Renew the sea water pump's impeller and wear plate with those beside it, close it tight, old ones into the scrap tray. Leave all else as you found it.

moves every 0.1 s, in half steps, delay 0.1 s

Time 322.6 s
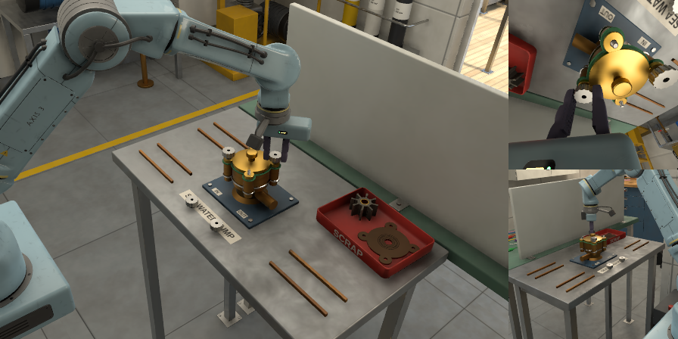C538 R512657463500600500407500536024e440580435

R506502510500610500500
R509502509500610500500
R511502505500610500500
R512502504500612500500
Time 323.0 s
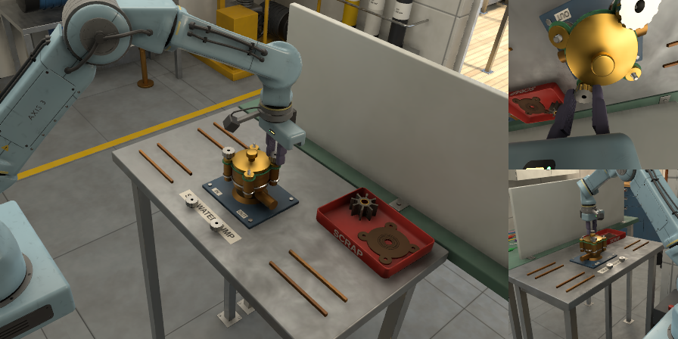C538 R514657464500600500465500593024e439581442

R513502502500614500500
R512502499500616500500
R511502496500616500500
R510502494500614500500
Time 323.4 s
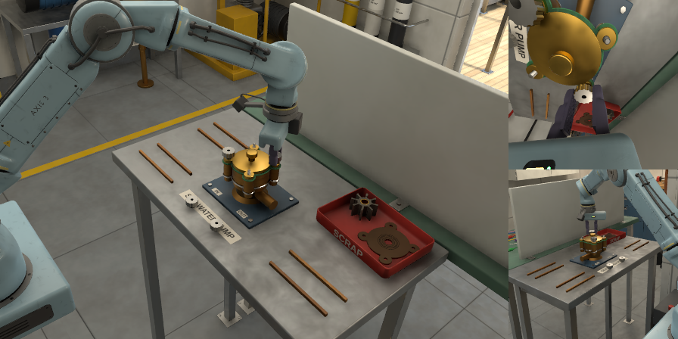C538 R516657464500600500549500587024e439584449

R509502491500614500500
R505502489500614500500
R504502488500616500500e495518536
R501502489500614500500e494518538
